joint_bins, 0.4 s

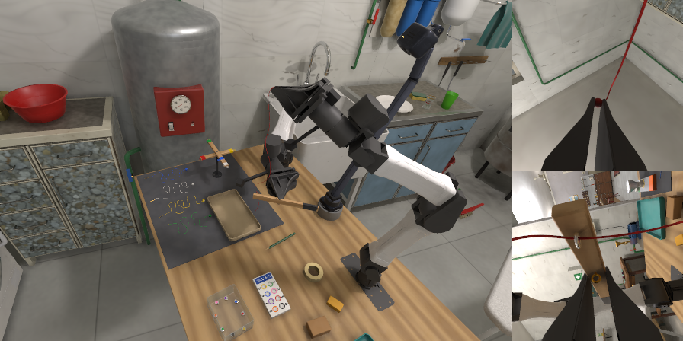R joints 46 -10 141 -38 49 -92, 303 64 241, 6 100 -4, 1 -4 -100, 17. L joints 37 -16 87 -13 76 3, 342 29 577, 51 -70 50, 77 63 9, 8. Camera 665 566 854, -37 -68 -64, -91 41 8

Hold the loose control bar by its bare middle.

125 122 118 138 118 128 23 128 126 133 125 128 128 17
